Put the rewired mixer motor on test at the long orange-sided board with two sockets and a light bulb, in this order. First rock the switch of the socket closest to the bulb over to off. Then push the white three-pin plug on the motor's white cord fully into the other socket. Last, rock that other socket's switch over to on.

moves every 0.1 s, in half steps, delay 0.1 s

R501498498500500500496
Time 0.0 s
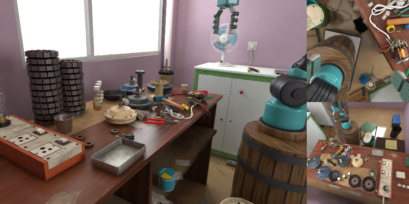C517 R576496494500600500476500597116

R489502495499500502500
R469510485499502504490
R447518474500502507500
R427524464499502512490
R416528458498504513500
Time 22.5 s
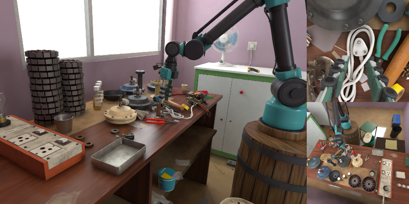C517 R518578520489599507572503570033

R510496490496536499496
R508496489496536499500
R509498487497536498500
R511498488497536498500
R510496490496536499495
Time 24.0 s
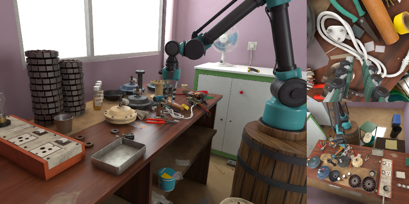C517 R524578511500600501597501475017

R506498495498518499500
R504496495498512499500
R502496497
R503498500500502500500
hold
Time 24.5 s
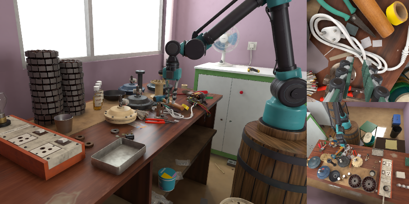C517 R525578511501600500594500465017

hold
R500498497500508500500
R499500494500516500497
R498502493500522500500
R496502492500528500496
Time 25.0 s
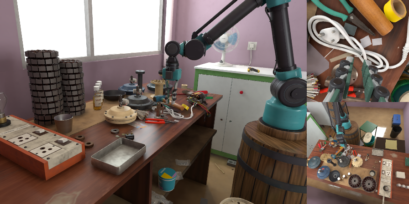C517 R525578510501600500591499458017

R496502492500532500500
R496504492500532500500
R494504491500534503500
R495504489500534503500
R497504490500530500500
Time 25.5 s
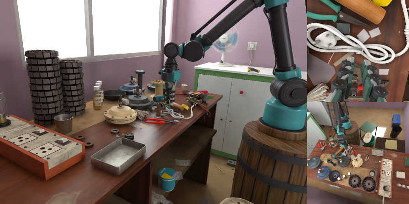C517 R523580508500600500571500430013

R498504493500528500497
R498504496500522500500
R499508494500516500500
R500518497500510500500
R501528498
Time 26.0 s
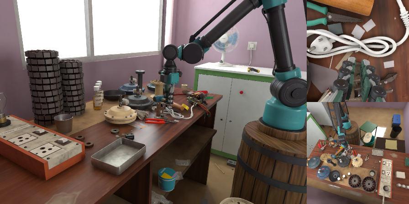C517 R522583507501600500557500418010

R504528501
R506522502
R509512504
R512504507
R516498509
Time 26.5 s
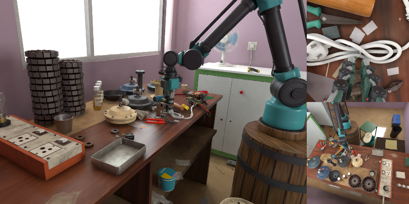C517 R523589508500600500557500418010

R514498508
R509498504
hold
hold
R501496498
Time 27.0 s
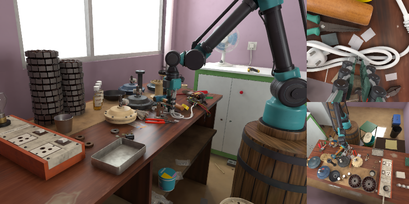C517 R526589509500600500557500418010

hold
R504500501
R506502502
R504504501
R503506500
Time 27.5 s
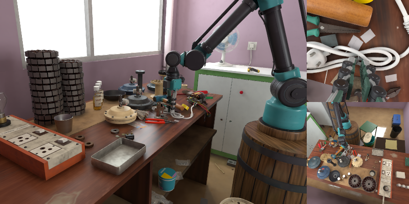C517 R526590509500600500557500418010

hold
hold
R502502501500500500490
hold
hold
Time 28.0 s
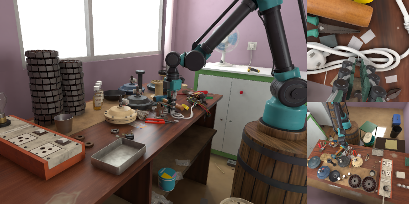C517 R526590509501600500557499418010

hold
hold
hold
hold
hold
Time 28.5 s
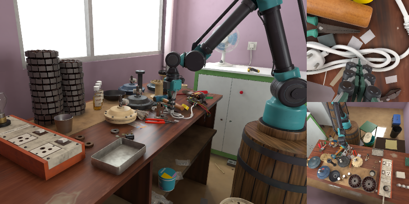C517 R526591509501600500557499418000

hold
hold
R500494500
R500486500
R503480500
R503474500
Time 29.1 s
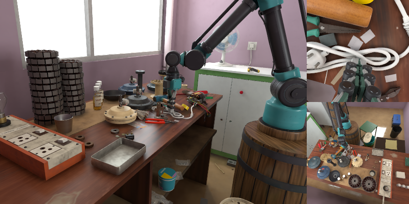C517 R526589510501600500557499418000

R504470498
R504470498
R501480498
R501492498
hold
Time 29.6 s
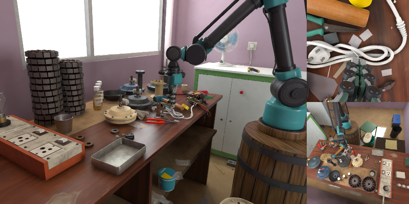C517 R526583509501600500557500418000

hold
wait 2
R501496498500492500500
R501494498500484500500
R500492497500476500500
R499492494500470500500
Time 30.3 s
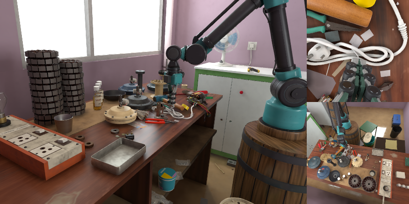C517 R526583509501600500566499425000

R499492494500466500500
R500492497500466500500
R500494497500464500500
R498494496500464500500
R498496496500464500500
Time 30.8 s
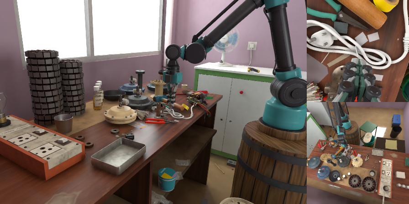C517 R525582508501600500587499450000

R498498496499464502500
R498500496499464502500
R500498497500464500500
R500498497500464500500
R500500497500466500500
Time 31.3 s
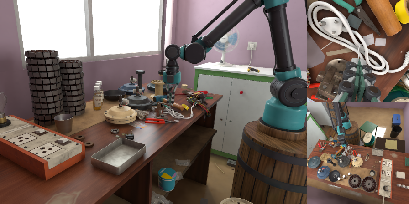C517 R525582508500600500598500482000

R498500496500466500500
R498498496500464500500
R500498497500464500500
R500500497502464501500
R500500497502464501500
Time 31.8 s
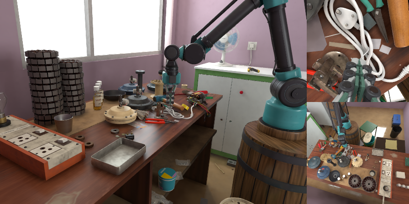C517 R524583507500600500599500516000

R500498497500464500500
R500498497500466500500
R500500497500468500500
R500500497500472500500
R500498497500478500500
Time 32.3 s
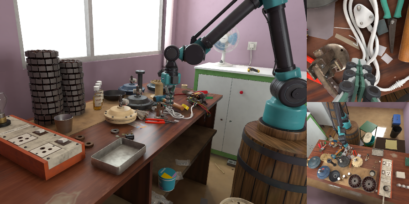C517 R523583506500600500589500546000

R500498497500484500500
R500498497500488500500
R501498498500492500500
hold
hold
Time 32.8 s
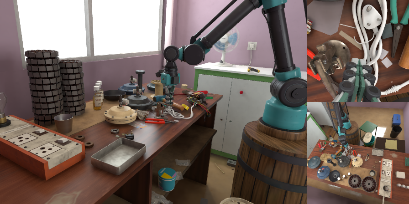C517 R523583506500600500584500554000

R495490511500492500510
R488484523500484500519
R485482531500480500500
R483480530500478500524
R487482525500482500500
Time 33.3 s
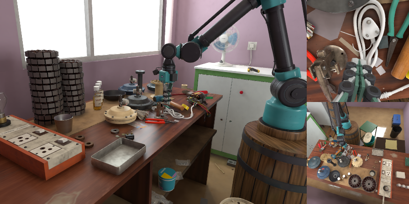C517 R520581511500600500577500564001

R491488518502486501500
R496492509
hold
hold
hold
R500502497500492500500
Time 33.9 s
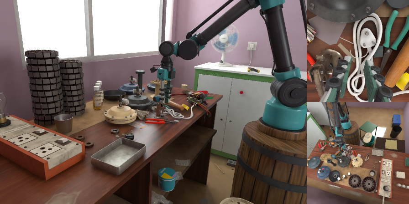C517 R518579515500600500571500570024

R496504495500486500495
R495506494500482500500
R495508494500480500492
R495508494500478500500
R493508492500478500500
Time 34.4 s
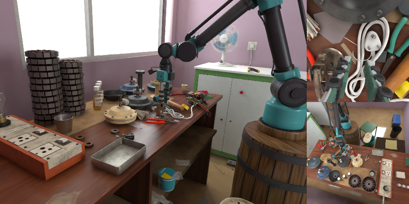C517 R517581514500600500560500580022

R492508494500478500496
R494506495500478500495
R496506495500480500500
R496508495500484500500
R496516495500490500500
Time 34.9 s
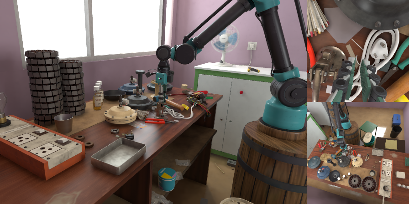C517 R515584512500600500543500590011

R498522496
R501524496
R502520497
R501510498
hold
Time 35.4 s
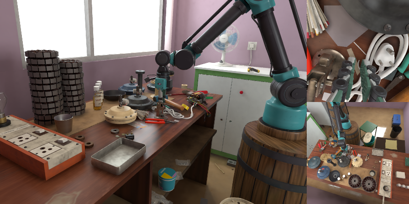C517 R514590512500600500540500592011

hold
R491498498
R481500499
R481504499
R488506499
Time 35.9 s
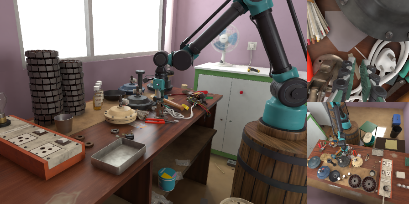C517 R511591512500600500540500592011

R497506500
R502504504
R505502506
R507500508
hold
